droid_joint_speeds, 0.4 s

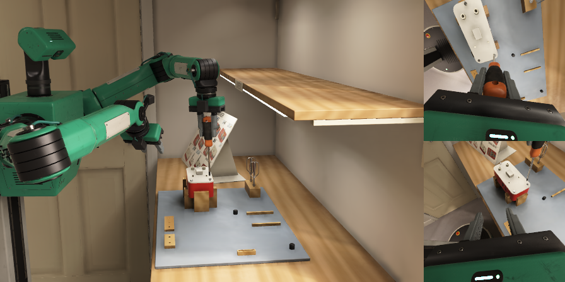R joints 106 64 -92 138 -76 43 1, 419 -96 252, 20 74 -64, 96 -27 -1, 46. L joints 116 20 -100 88 -67 90 -47, 590 33 274, 3 1 -100, 92 -40 3, 32. Torso joints 607. Base. Camera 595 -1499 577, 0 98 -21, 100 -1 -1

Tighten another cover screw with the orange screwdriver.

[0.00, 0.00, 0.00, 0.00, 0.00, 0.00, 0.00, 0.58, -0.01, -0.06, 0.01, -0.04, 0.00, 0.00, 0.02, 0.79, 0.000, 0.000, 0.000, 0.000]
